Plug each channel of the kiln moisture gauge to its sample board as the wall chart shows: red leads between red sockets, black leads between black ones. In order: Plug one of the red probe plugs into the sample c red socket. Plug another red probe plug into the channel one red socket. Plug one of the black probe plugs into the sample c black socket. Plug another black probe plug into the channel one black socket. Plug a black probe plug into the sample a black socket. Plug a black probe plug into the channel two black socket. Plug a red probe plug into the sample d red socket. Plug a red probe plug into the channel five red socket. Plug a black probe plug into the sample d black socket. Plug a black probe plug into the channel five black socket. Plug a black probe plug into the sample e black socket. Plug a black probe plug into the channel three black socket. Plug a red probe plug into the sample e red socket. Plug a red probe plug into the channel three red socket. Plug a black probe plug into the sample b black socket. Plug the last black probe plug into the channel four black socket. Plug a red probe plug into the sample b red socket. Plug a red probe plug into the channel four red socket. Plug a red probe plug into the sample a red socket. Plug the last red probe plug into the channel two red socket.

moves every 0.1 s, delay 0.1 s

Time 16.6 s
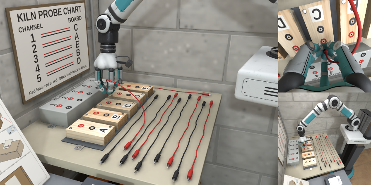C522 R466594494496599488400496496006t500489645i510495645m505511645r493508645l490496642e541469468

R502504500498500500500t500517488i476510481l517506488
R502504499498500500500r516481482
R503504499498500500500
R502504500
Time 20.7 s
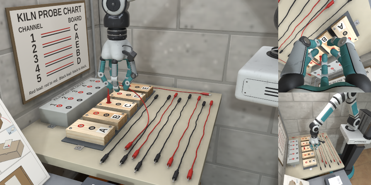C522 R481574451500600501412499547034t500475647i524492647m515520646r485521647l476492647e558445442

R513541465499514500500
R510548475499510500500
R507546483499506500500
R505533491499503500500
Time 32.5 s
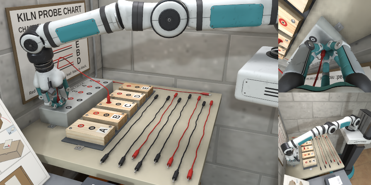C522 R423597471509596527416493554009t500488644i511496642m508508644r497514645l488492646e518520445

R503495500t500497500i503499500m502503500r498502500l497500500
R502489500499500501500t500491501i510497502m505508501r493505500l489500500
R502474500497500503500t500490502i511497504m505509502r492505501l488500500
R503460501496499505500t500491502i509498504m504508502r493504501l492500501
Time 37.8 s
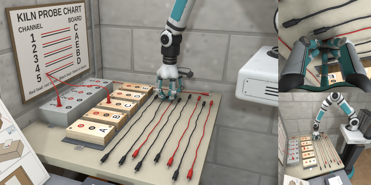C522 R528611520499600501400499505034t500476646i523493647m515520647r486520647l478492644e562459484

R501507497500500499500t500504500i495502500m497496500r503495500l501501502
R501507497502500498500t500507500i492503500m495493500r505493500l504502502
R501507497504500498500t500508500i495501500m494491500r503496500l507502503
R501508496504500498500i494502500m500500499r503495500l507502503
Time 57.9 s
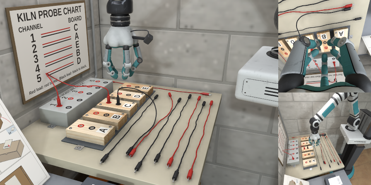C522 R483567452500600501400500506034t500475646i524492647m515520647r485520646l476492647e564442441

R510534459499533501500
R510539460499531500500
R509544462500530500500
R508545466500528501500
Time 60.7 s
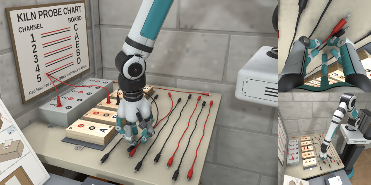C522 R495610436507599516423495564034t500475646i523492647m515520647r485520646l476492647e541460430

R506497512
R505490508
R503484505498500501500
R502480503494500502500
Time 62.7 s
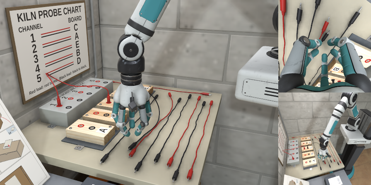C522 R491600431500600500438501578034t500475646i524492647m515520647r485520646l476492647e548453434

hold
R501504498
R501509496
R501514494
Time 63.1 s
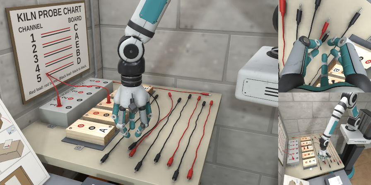C522 R491602430500600500438501578034t500475646i524492647m515520647r485520646l476492647e547453433

R501515493
R502515494
R502513496
R502510498
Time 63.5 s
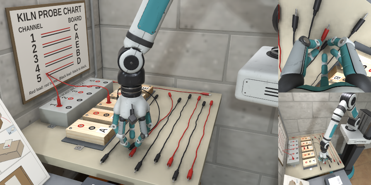C522 R491609427500600500438500578034t500475646i524492647m515520647r485520646l476492647e542459431

R502507499
R501506500
R502507501
hold
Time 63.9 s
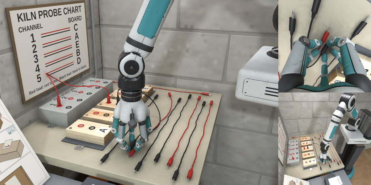C522 R490611427499600499438500578034t500475646i522492645m515520647r485520646l476492647e541460431

Rt500501501i502500502m499498500r501499500l502500500
R504506502499501500500t500504501i499501502m497496500r503496500l506502500
R504506502497501501500t500507500i495502502m495493500r505494500l509503500
R504507502497500502500t500510500i493503502m494491500r506492500l511503500
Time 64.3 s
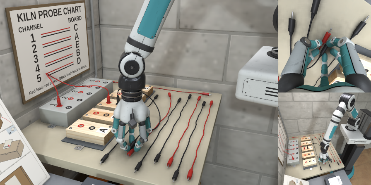C522 R490611426498600497438501579029t500477647i521493645m513518647r486518647l478493647e541460432

R503508502497500502500t500506500i491503501m497495500r503496500l500499499
R504509502496500502500t500505500i499501501m497496500r500500499
R503510502496500502500t500505497i492503496m495494496r506491495l512503495
Rt500510494i485506492m490487491r511484491l521506491
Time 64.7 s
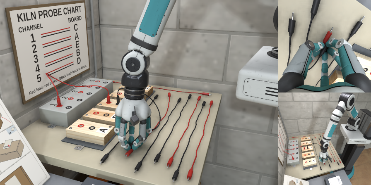C522 R490611426493599489438504579014t500486647i519493646m508510646r490515647l480494646e542459435

Rt500515490i477508486m487483485r514479485l528508485
hold
Rl521510486
Ri480507489
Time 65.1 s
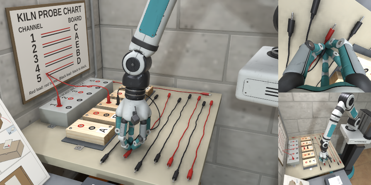C522 R490612426492599489438504578008t500488645i517494644m506509644r494513646l488492645e541459435

hold
hold
R504503502502500498500
R504497501504500497500
R502488501506502496500
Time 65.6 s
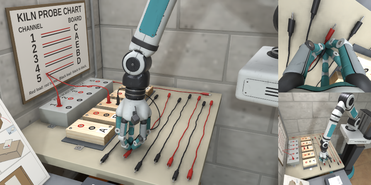C522 R490611427493599489438504578008t500488645i517494644m506509644r494513645l488492646e542459435

R501478501506506496500
R499474503506513496500
R497476504505521496500t500508496i491503495m493490493r506487492l513509491
R494486505502528498500t500508495i490503494m493489492r507486491l514509490
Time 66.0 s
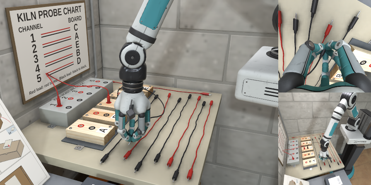C522 R490603428499600498450501587007t500489645i512496643m506508644r494512645l489492645e547454432

R493495505501532499500
R494499506500534499500t500510494i488504493m491487490r508484490l517510489
R494500505500535500500t500512493i486505491m490486488r509482488l519511487
R495500505500535500500t500513492i485505490m489485487r510482487l520511486
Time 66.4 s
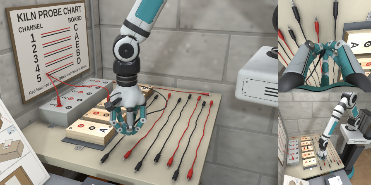C522 R487600430500600500490500600008t500488645i512496643m506508644r495512645l488492646e546454433

R494500505500534500500m489485488
R493500506500533501500
R493500506501532501500
R490502506500524500500
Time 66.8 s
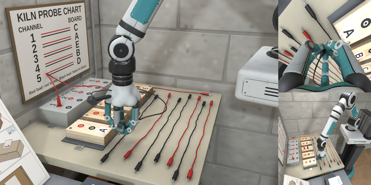C522 R484601432500600500541500591007t500489645i512496643m506508644r495512645l489492646e544456434

R488505506500515500500
R488505506500508500500t500510494i488504492m491488490r508484489l516510488
R489502505t500508496i491503495m493490493r506487492l513508491
R491498504
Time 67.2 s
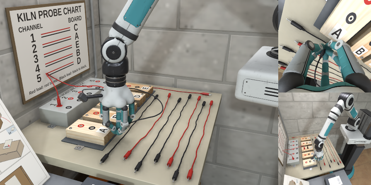C522 R478603434500600500564500577008t500489645i512496643m506508644r495512645l489492646e541459435

R493496504
R493495504t500508495
R493496504t500509494i490503493m491489491r507485490l516509489
R495496503t500507496i493503495m492491493r506486492l514508491
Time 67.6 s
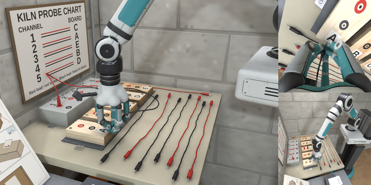C522 R475602436500600500564500577007t500489645i510496643m506508644r495512645l488493646e540461436

R496496502
R498494501r505487492
R500490500t500508495i491503495m491490492r506485491l516508490
R501479500500499501500i492503495m491491492r505486491l515508490
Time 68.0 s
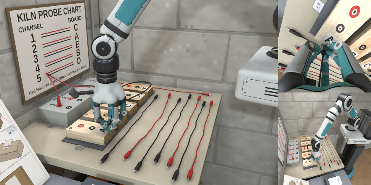C522 R472600437500600500564500577006t500489645i510496642m506508644r495512645l488493646e540460437

R500468501500498501500t500509494i490504493m490489490r507484489l517508488
R499455502500497500500t500507495i493503495m491491492r505486491l515507490
R498448503500496499500t500507496i494503496m492492493r505486492l514507491
R496448505500493499500i493503495m491492492r505486491l515507490
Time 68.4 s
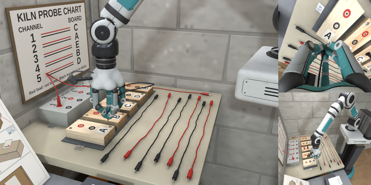C522 R472584437499600500561501579006t500489644i510496642m506507644r495512645l489492646e549452437

R492455508500488499500t500509495i491504494m490490491r506484490l517508489
R485471513500480498500t500511493i489504492m489488489r508482488l519509486
R480486517500473498500i488504492m488487489r508482487l520509486
R476496520500469498500t500511493m488488489
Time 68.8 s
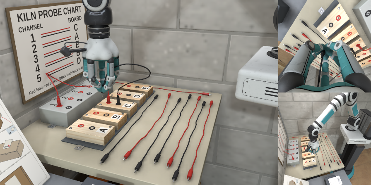C522 R466568442501600500540499591006t500490644i509496642m506507644r495512645l489492645e550451439

R475498521500468497500
R475499521501467497500
R475499521501466498500
R476499521501466499500
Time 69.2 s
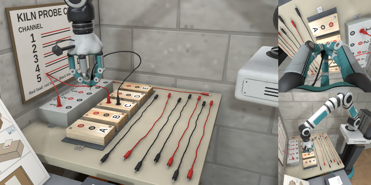C522 R455568451506600502492498600006t500490644i509496642m505507644r495512645l489492645e541460442

R476499521501466499500
R475499521502466499500
R475500520502467499500
R476500520502467499500
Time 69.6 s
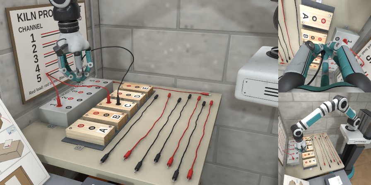C522 R445568459506600506449498586006t500490644i509496642m505507644r495512645l489492645e535467444

R478503520503469499500m490486488r509482487l519511486
R483513516502475500500
R488525511501482500500
R494535506501490500500t500509495i491504495m491489491r507485490l517510489
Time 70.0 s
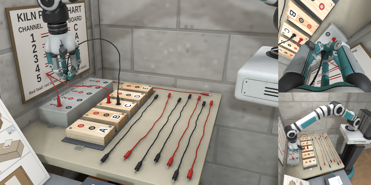C522 R435571467504599511417497555005t500490644i509496642m505507644r496512645l489492645e529477447

R498538502501496501500t500507496i494503496m493491493r505487492l513509491
R500529501501498501500i494503496
R501516500500499501500t500509495i492504495m491489492r506485491l516509490
R502506500t500507496i493503496m492491493r505487492l514508491
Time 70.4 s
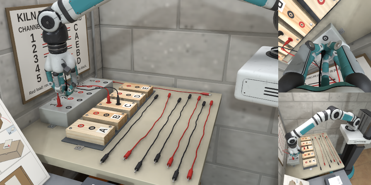C522 R432587469503599513411497546006t500489644i510496642m506507644r496512645l488493646e525486448

hold
hold
hold
hold
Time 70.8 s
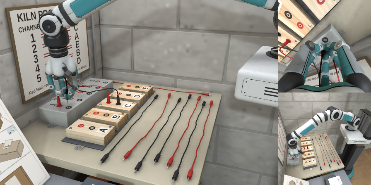C522 R432588469502599512411496546006t500489645i510496642m506507644r495512645l488493646e525486448

hold
Rt500510494i490504493m491488490r507484489l517510488
R501500500501500499500t500515490i483506487m486482483r512478483l525512481
R501502499503500499500t500516489i482507486m486481482r512477482l526513480
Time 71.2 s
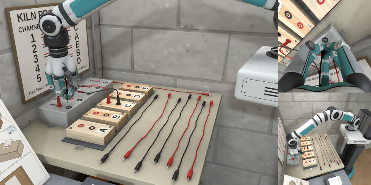C522 R432588469503599513411497546005t500490644i509496642m506507644r496512645l489493646e525487448

R502503498504500499500i483506487
R502503498504500499500
R502503498504500499500
R501504498504500499500
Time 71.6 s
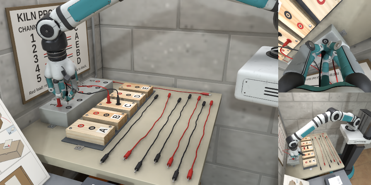C522 R433590468504598518411496546005t500490644i509496641m506507644r496512645l489493646e524488446

R502504499503500499500
R502504499502500499500
R502504500
R502504500
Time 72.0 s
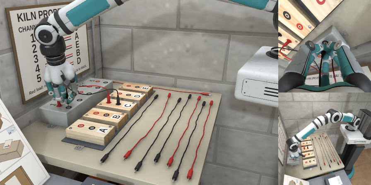C522 R433592468506597522411495546005t500490644i509496641m506507644r496512645l489493646e523491445

R501504500
R501504500
R502505500t500517488i482507486m484480481r513476480l527513478
R502506500t500519487i478508483m483478478r515473477l530514475
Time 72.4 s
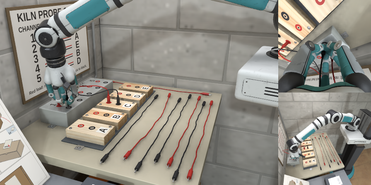C522 R433594468506597522411495546005t500490644i509496641m506507644r496512645l489493645e522492445

R502508501t500522484i476509479m481475474r516471473l532515471
R502507501t500523483i475509478m480474472r517470471l534516469
R502509500
R502510500
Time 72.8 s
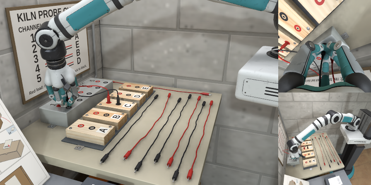C522 R433595468506597522411495546004t500490644i508497641m506506644r496512644l489493645e522493445

R502512501
R501511501
R502512501
R502513501
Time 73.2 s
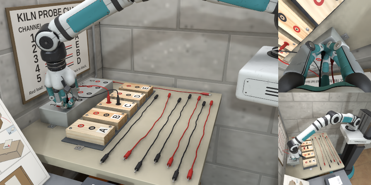C522 R433596468506597523411495546004t500490644i508497641m506506643r496512644l489493645e522494445

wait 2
R502510501t500519485i478508481m483477476r515473475l530514473
R502507501t500506494i492504493m492490490r506486489l515509487
R502504501t500491501i509498503m504507501r494503500l495502499
R502501501t500485503i516496505m509514503r490509502l487499501
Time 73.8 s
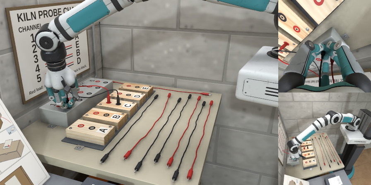C522 R433596468506597522411495546007t500488643i510496641m506507643r495512644l488492644e522494445

Rr488509503l486500502
R502497500
R502495499i508498503m504506502r497503501l496500501
R502490500i507498504l500500501
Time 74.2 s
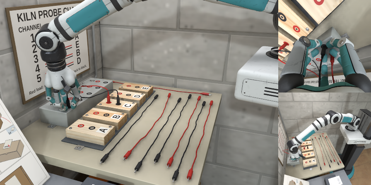C522 R433596468506597522411495546035t500475646i522493645m514520646r484521647l475492646e522493445

R502477500498500500500m501501500r501500500
R502463501496500501500i500500501r501499500l501500500
R502449501494500502500i498500499m500499500
R502440501492501502500
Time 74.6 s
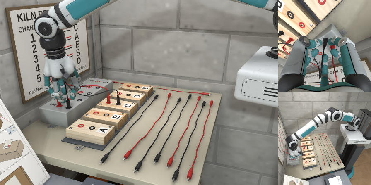C522 R433581468505598517411496546035t500475646i525492648m515521646r485520647l476492647e526484446

R501435502491501502500
R502436501491500502500
R506443495492500502500
R512453487493502501500
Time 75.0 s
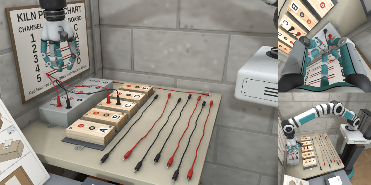C522 R433554467501600504412499547035t500475646i524492647m515520646r485520646l476492647e532472448

R522470474496504501500
R530486462498505501500
R536497453499505500500
R538504450499505499500
